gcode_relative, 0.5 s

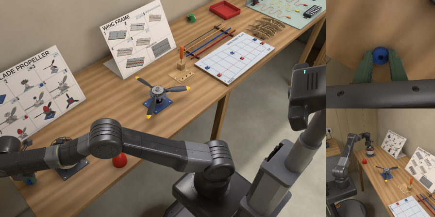R 558 546 16, 0 0 -100, -77 -64 0, 23. Base. Camera -211 548 1068, 48 -47 -75, -70 -72 0

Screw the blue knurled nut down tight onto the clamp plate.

G91 G1 X-0.7 Y-17.8 Z41.9 A-0.1 B0.1 C0.8 S0.4
